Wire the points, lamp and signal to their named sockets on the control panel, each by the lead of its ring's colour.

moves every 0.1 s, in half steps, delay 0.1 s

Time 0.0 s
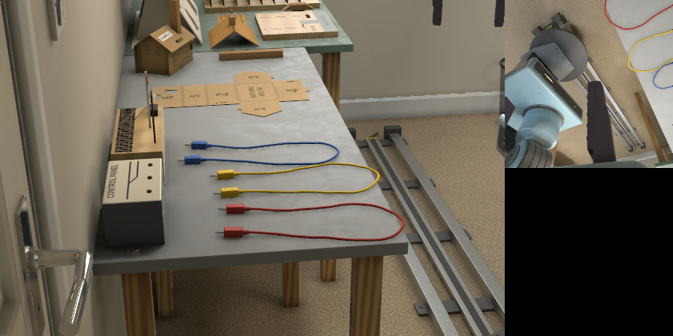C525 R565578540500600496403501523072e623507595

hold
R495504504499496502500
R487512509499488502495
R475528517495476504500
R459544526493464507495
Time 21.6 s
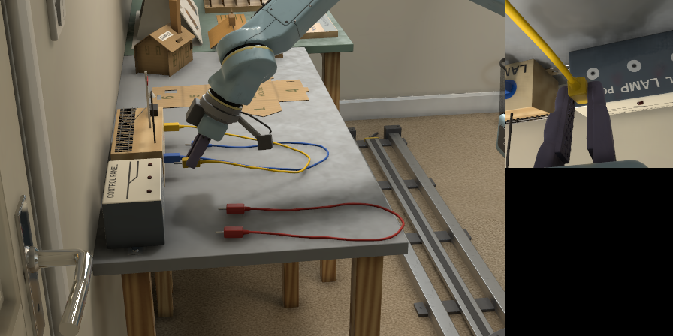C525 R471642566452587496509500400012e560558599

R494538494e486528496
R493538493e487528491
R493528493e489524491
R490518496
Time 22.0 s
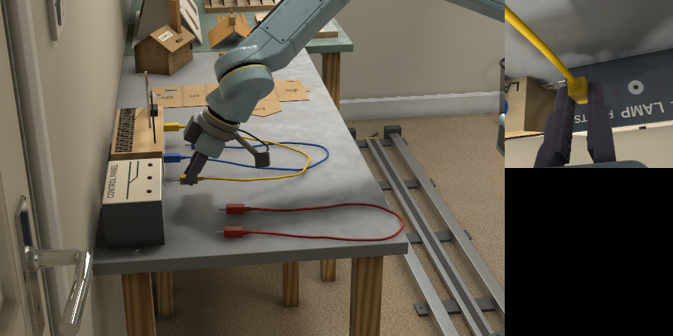C525 R469650565452588496509500400012e557563598

R488508500
R488502500
R487498499
R485500498
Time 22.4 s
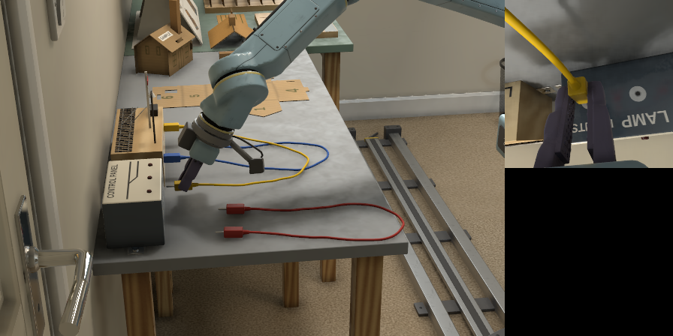C525 R467651564452587496509500400012e556567597

R482502498
R479500499
R473500497
R471500498
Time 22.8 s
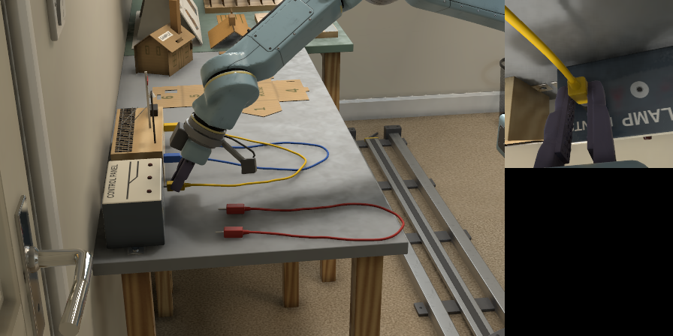C525 R464651564452588496508500400012e554571597

R472500499
R482500498
R491500499
R500500500
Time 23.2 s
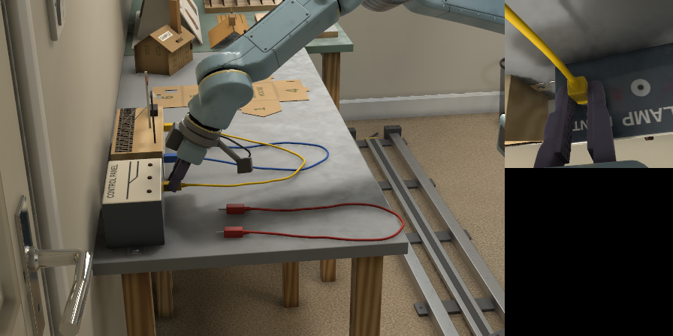C525 R462652564453588496508500400012e553574596

hold
hold
R500500500502500501513
hold
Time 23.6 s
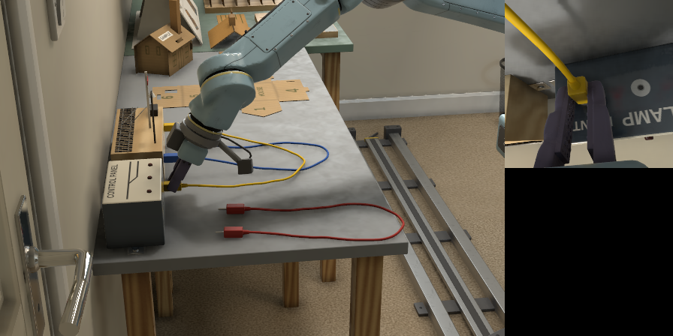C525 R462652564452588496509500400012e554572596

hold
hold
hold
hold
R503490499
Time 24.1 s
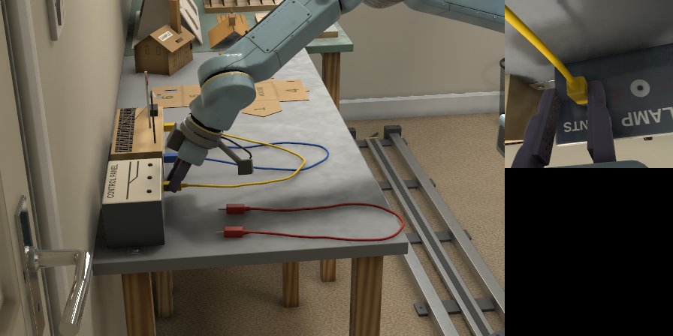C525 R462652564452587496509501400026e554572596

R509478496
R524464492500502500500
R539460487500504500503
R563470483500506500500
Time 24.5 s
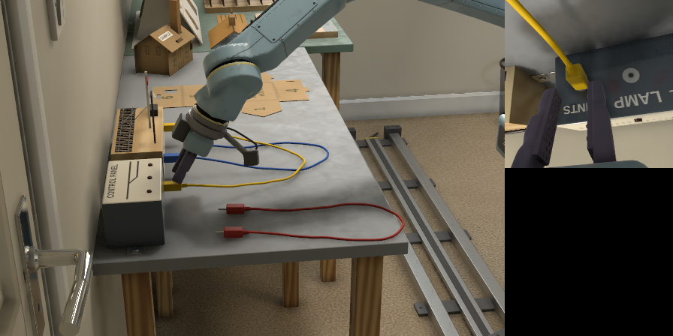C525 R466646563451587497507501400026e556567596

R581492481501508498500
R588504481501508498500e540438471
R587510480498508499500
R577518483498508499500
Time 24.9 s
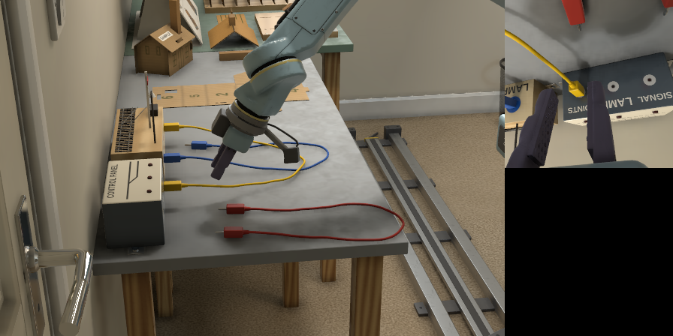C525 R484644559452587500502501400029e564552590

R566524485
R545520489501502498500
R528514494
R511508498500502500500
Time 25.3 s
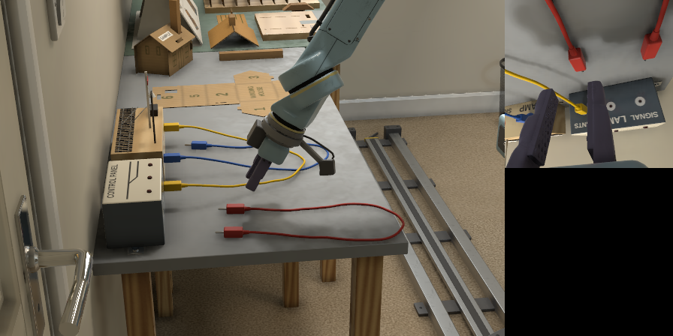C525 R496648556452588501499500400029e571546582

hold
R500500500
hold
hold
R493506500
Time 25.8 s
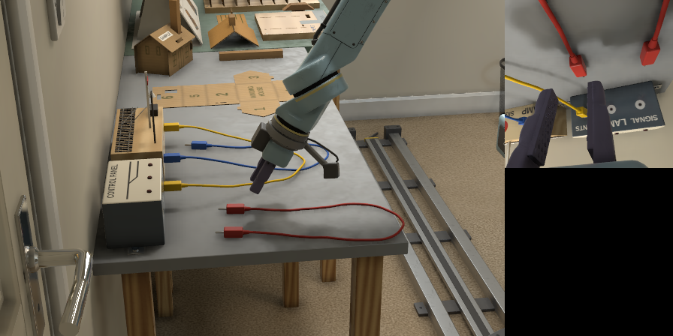C525 R497649556452588501498500400029e572545580

R485512502
R475524503500502500500
R466532505
R469536504500502500500
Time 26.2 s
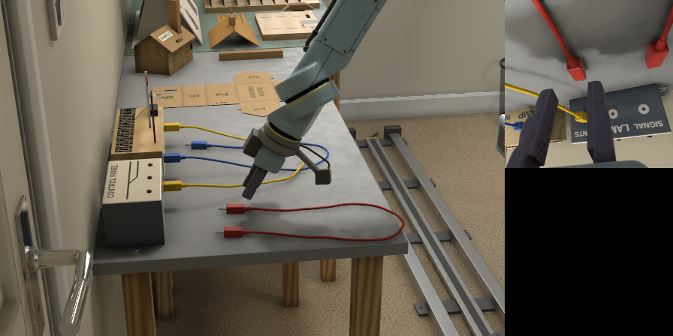C525 R493653556452588501497500400029e569549580

R479532508
R490524505
R495518504
hold
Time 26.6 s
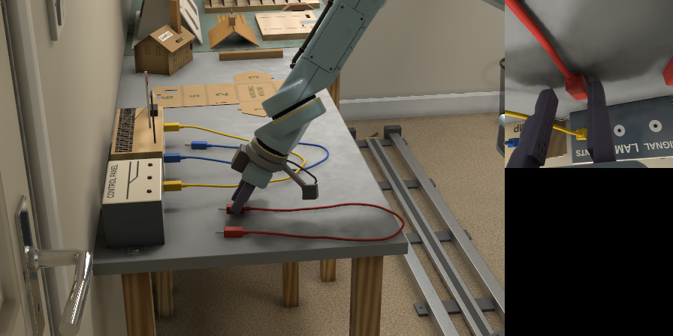C525 R489659557452588502497500400029e565556580

hold
hold
R500500500500500500471
hold
hold
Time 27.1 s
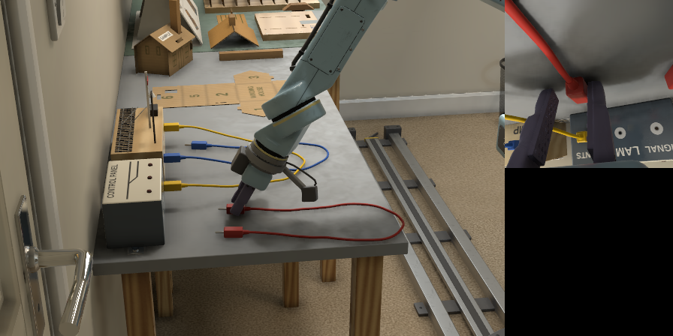C525 R489660557452588502497500400026e564556580

hold
hold
hold
hold
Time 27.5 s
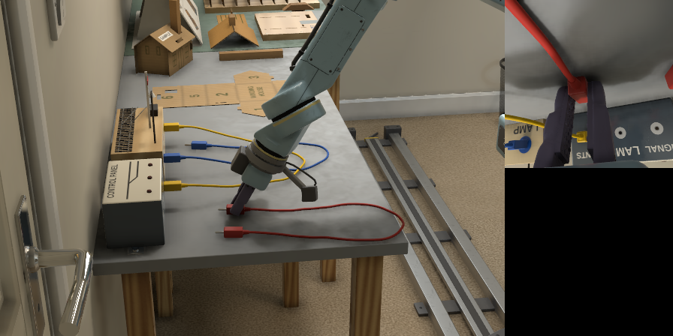C525 R489660557452588502497500400013e564556580

hold
R499486502
R498468503500498500500
R497442508
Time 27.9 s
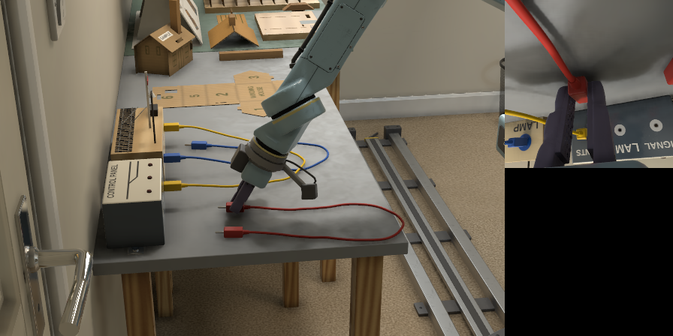C525 R489658557452588502497500400012e565556580

R494424517500496500500
R483428541500494500500
R472448570500494500500
R463476591500494500500e489498588
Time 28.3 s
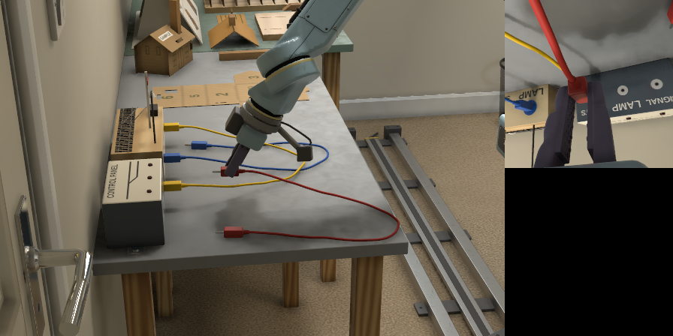C525 R486643564452588500500500400012e567548589

R462492599500496500500
R460502603500496500500
R461502601500494500500
R460502603
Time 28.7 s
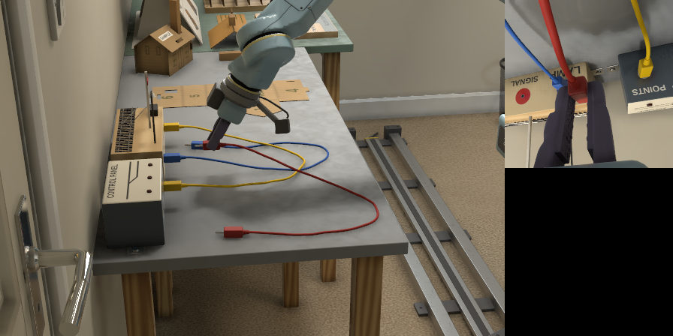C525 R478641585452588499504501400012e564549608

R461502601499496502500
R463502595499494502500
R466500587
R475500565500498500500
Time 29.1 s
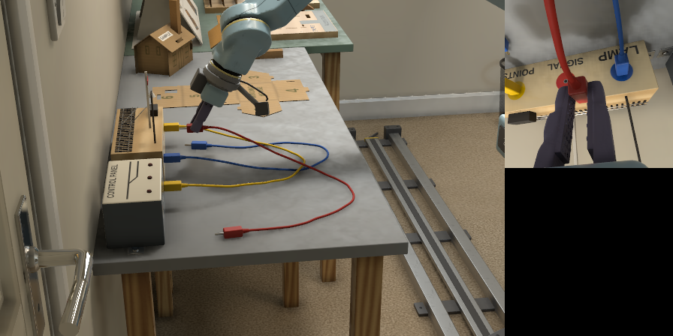C525 R469642607452587496508500400012e562556625

R485500538500498500500
R493500519
hold
hold
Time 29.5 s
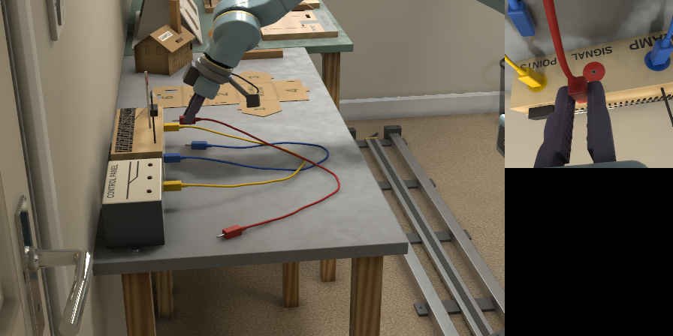C525 R466642615452588496509500400012e562560632

hold
R498514496
R497528493
R494538491e488524497
R494538491e486526496
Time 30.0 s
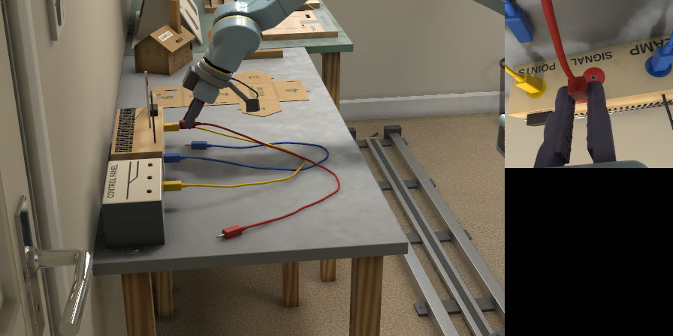C525 R466645614452588496509500400012e561562632

R493528493e489522495
R493518496
R492508497
R489502498
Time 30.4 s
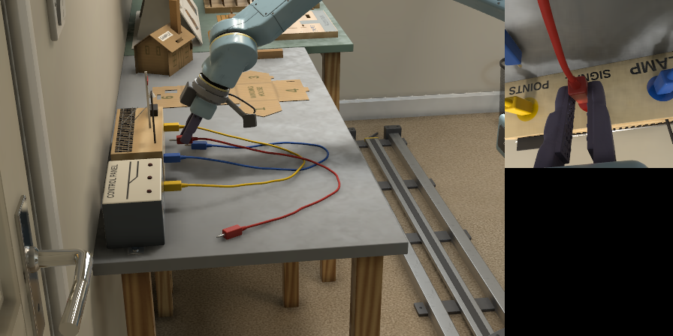C525 R465651613452587496509500400012e558567631

R485500498
R484500499
R482500498
R481500497
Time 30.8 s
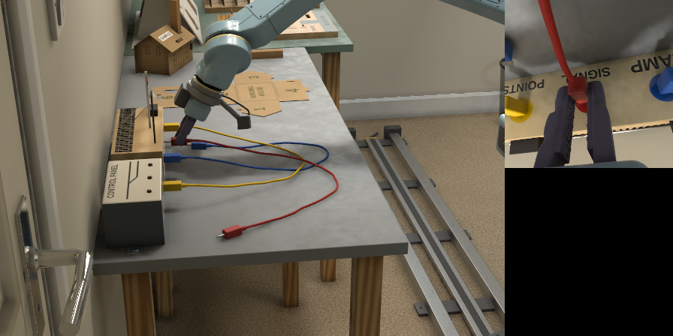C525 R462651612452588496509500400012e557570630

R475500498
R473500497
R479500499501500503500
hold
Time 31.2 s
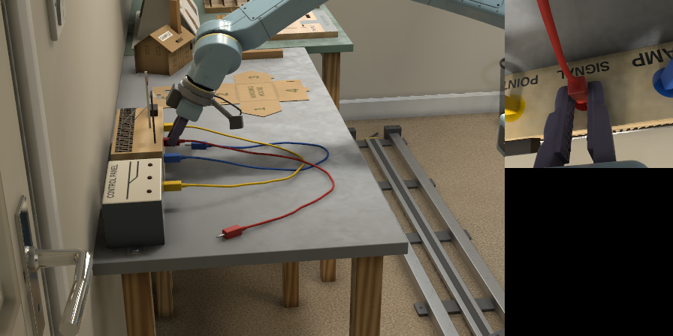C525 R459651612453588496508500400013e555574629

R491500499
R500500500
hold
hold
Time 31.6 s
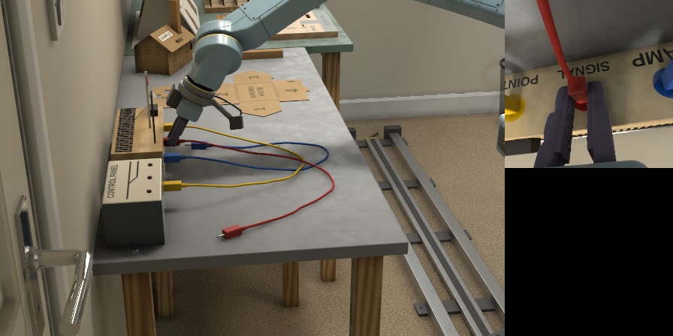C525 R459651612452588496508500400012e555573629

R500498500500500500513
hold
hold
R502502501
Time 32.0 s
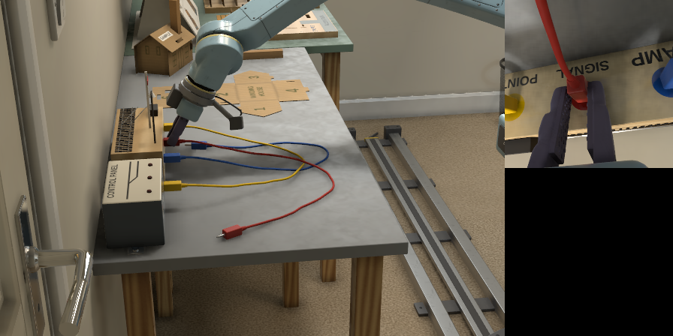C525 R459651612452587496508500400021e555573629

hold
hold
hold
R503488499
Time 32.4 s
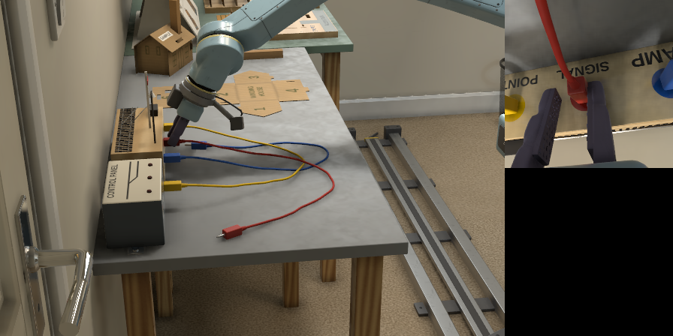C525 R459651612452587496508500400026e555573629

R508474498
R515464498500508500500
R520464499500518500500
R519478500500526500500
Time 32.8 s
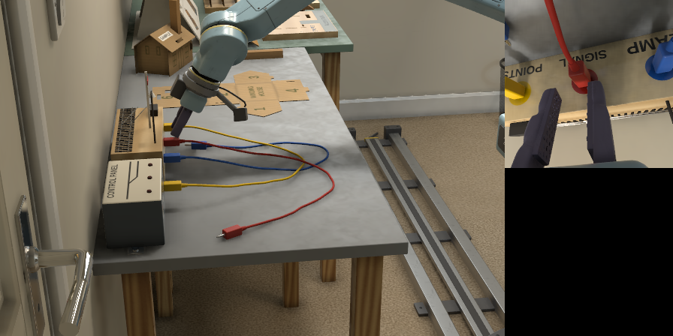C525 R461646612451587498504500400026e557568628

R517498506500532500503
R515510510500536500503
R514508511500536500500e500490467
R514506511500536500500
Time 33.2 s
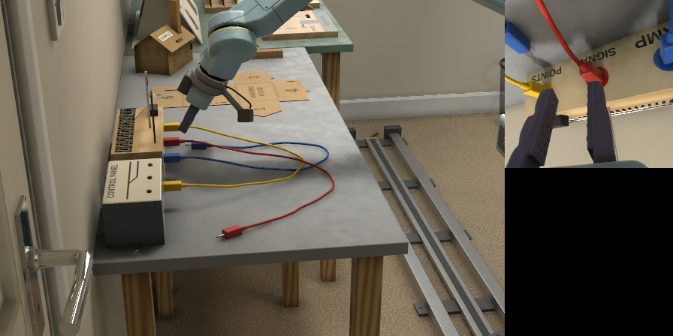C525 R465645613452587510479500402029e559561621

R514508511500534500500
R516508508502534501500
R517508511503536499500
R515508510501536498500
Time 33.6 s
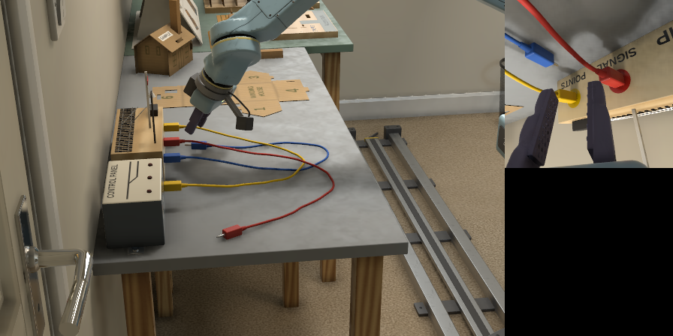C525 R468647616456587523454500411029e559559613

R515508510500534500500
R515508510500532500500
R515506507500528500500
R510506506500520500500
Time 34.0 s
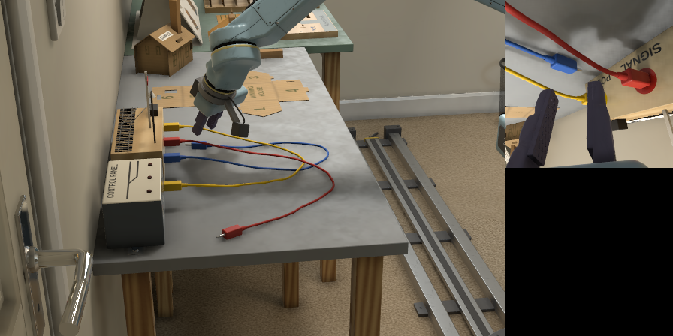C525 R472648618464587533433500426029e558560607

R507504504500514500500
hold
hold
hold
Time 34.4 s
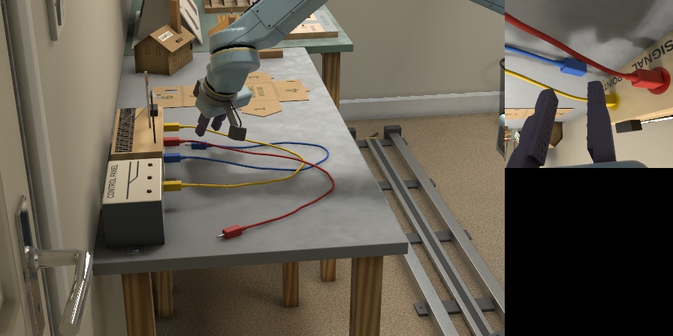C525 R473649619466587536427500432029e558560605

R502488494
R504478490500496500500
R505476492500486500500
R506482499500476500500
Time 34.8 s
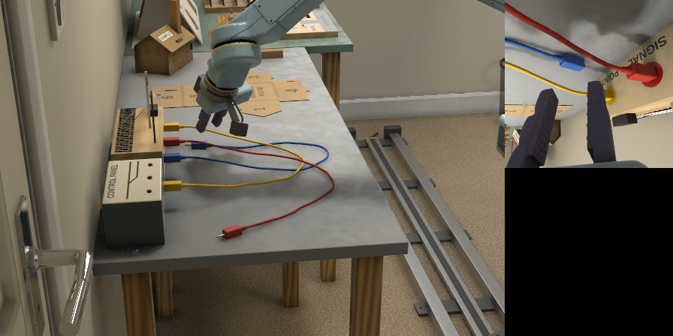C525 R473646617465587535429500430029e559559604

R507494507500470500500
R507504514500466500500
R506510516500464500500
R509512515498464499500e509492553
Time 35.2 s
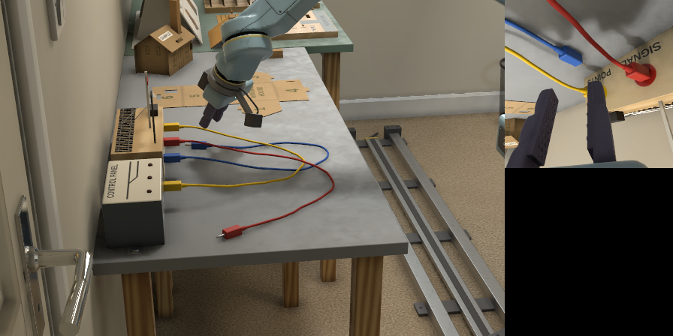C525 R475645619458587526447501415029e562554610

R509510515498464499500e508494558
R508510517500464500500e508496555
R507510514500466500500
R507510512500472500500
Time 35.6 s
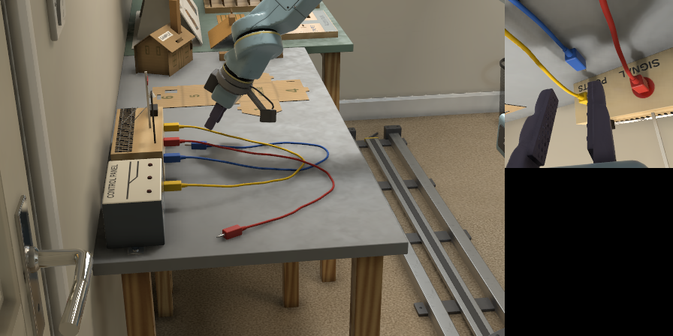C525 R477648622453587514473501404029e563552621

R506506509499480502500
R504504505499486502500
R501502503498492499500
hold
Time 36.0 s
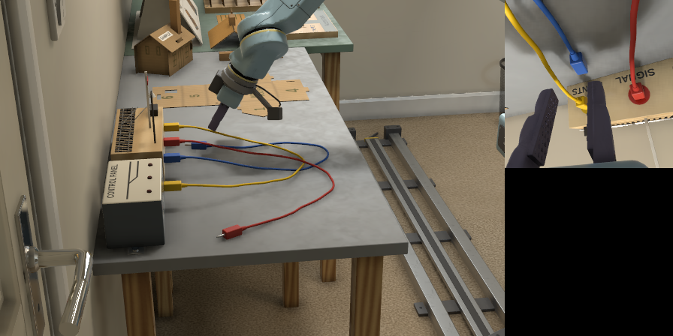C525 R478649624451587507487500401029e565553629

hold
hold
R489500498
R478500498500500500493
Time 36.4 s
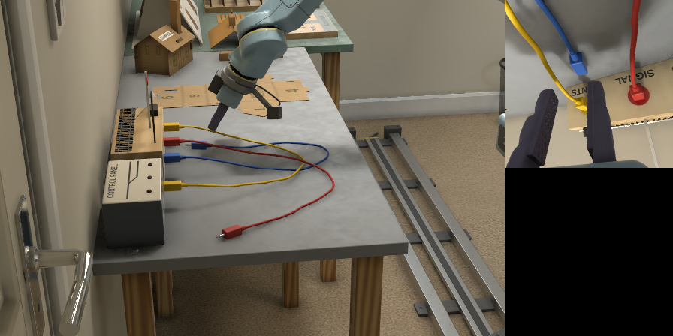C525 R477649624452587506487500401029e565553630

R467500496
R462500492501500503494
R471512493
R485524498
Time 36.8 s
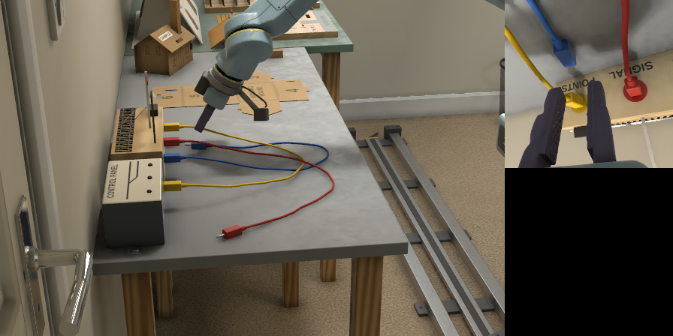C525 R470649623451587506487500401021e562558630

R496528507500498500500
R499526513
R502526515
R501526513
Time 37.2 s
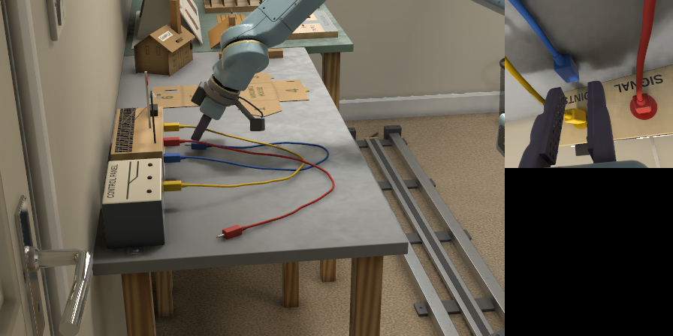C525 R469655624451587506488500401021e560563631

R502524508
R501520506
R500512500
hold
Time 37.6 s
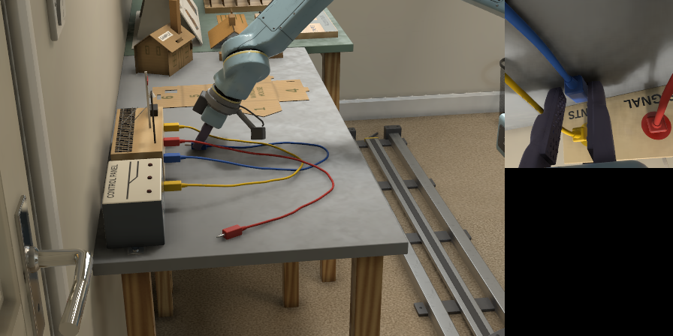C525 R470660626451587506488500401021e559566631

R500500500
R500500500500500500479
hold
R500500500
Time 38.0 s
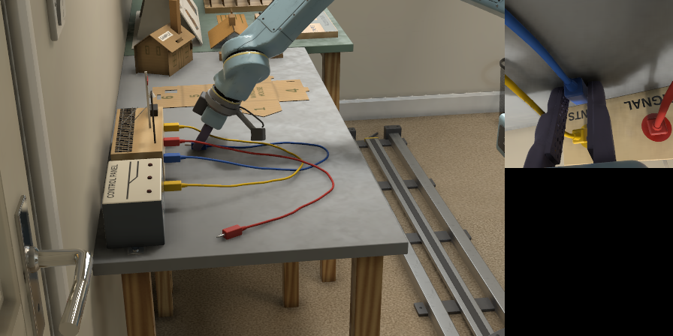C525 R470660626451587506488500401014e558566631

hold
hold
hold
hold
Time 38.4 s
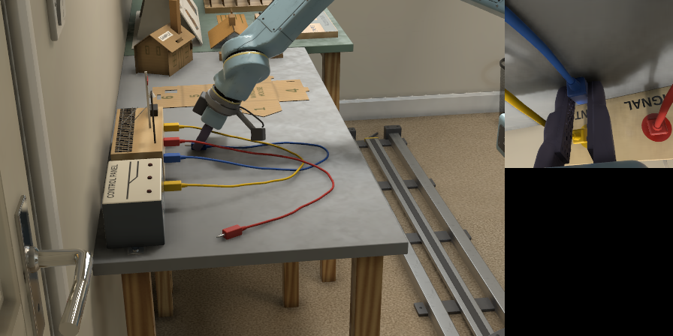C525 R470660626451587506488500401012e558566631

hold
R501486498
R500468496500498500500
R499442490500496500500
R499428483500492500500
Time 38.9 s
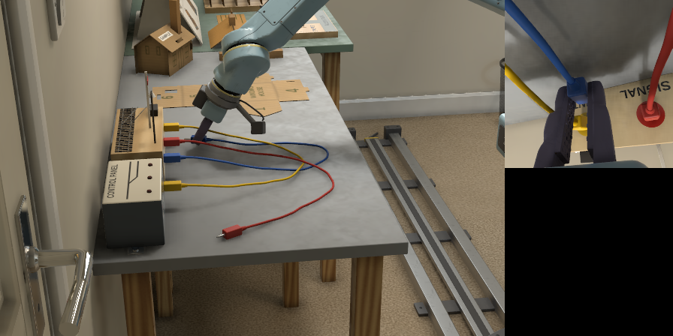C525 R470655625451587505489500401012e559564631

R502430456500492500500e518464497
R501448427500492500500e509472475
R502476404500492500500
R503492395500492500500
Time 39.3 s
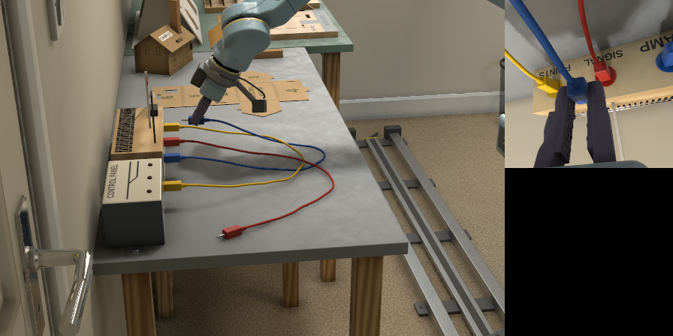C525 R470642613450587502495500400012e563556630

R502502392500492500500
R504502391500494500500
R504502391499494502500
R504500393499492502500
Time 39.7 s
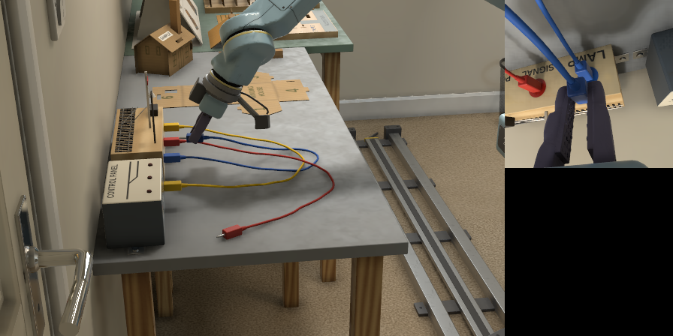C525 R471642590450587500500500400012e561555615

R504500393500492500500
R505502392500494500500e493516441
R504502398500494500500
R502502411500494500500
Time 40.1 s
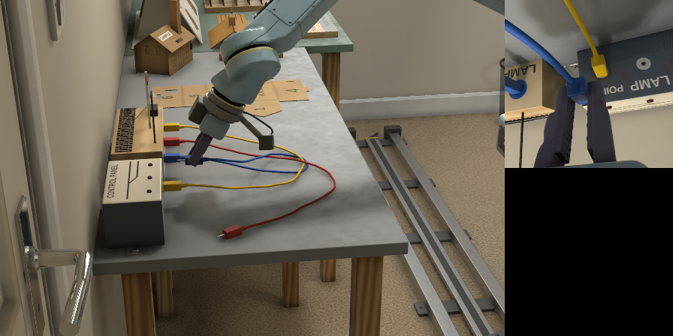C525 R471642566450587497506500400012e560557601

R503500433
R503502459500498500500
R500500481
hold
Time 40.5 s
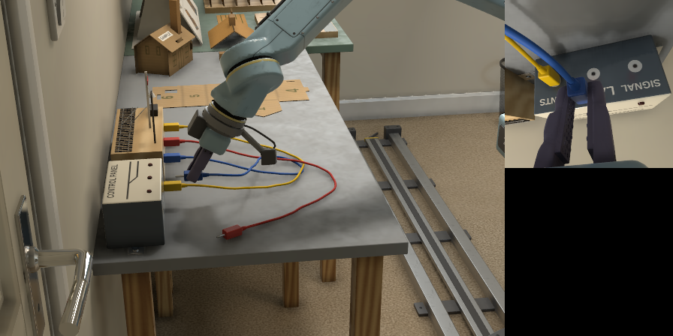C525 R472643553450587496508500400012e559560592

hold
hold
hold
R498512499
R495526497
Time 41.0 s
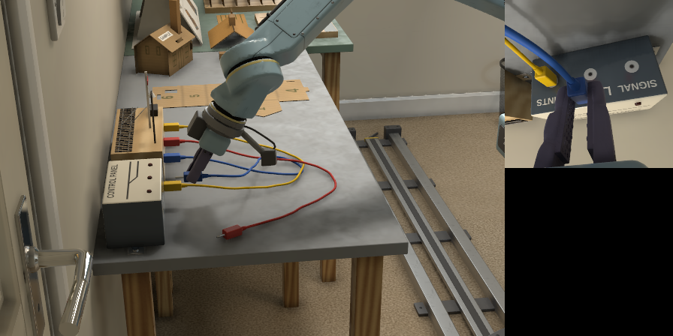C525 R472643553450586495508500400012e559561592

R493538496501500498500
R492538497
R490528496
R489518498
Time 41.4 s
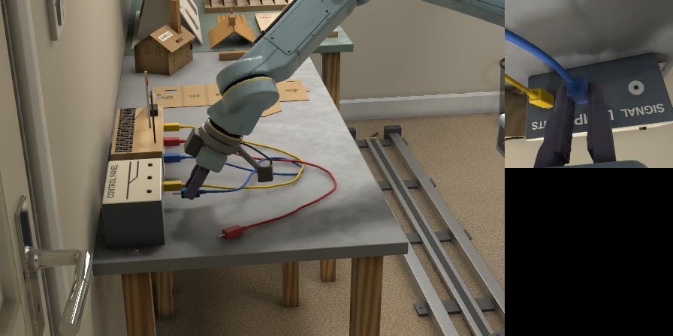C525 R470650552451587496508500400012e557566590

R488506497
R487502499
R487500499
R486500500
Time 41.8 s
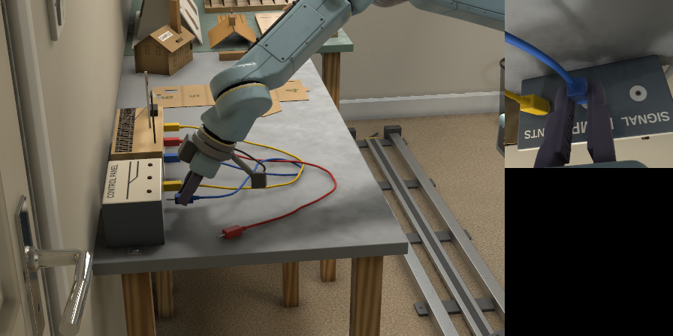C525 R467652552451587496509500400012e556570589

R482500498
R478500498
R473500497
R472500499
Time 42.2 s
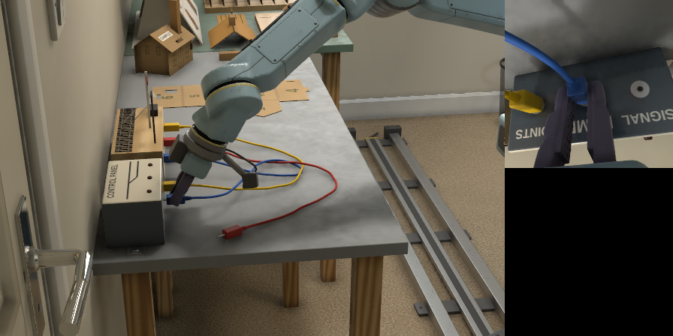C525 R464652552451587496508500400012e554574589

R477500499
R482500498501498503500
R491500499
R500500500
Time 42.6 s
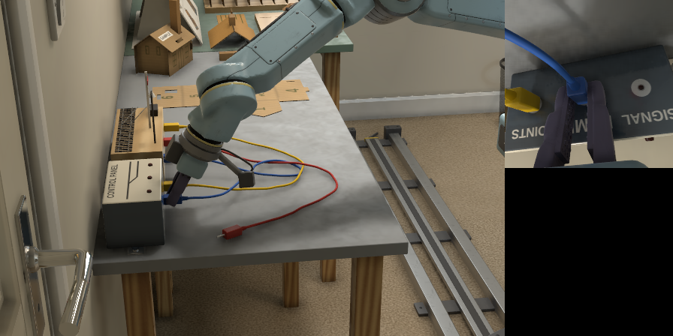C525 R463652551452588497508501400012e554577588

R502500501
hold
hold
R502500501500500500513
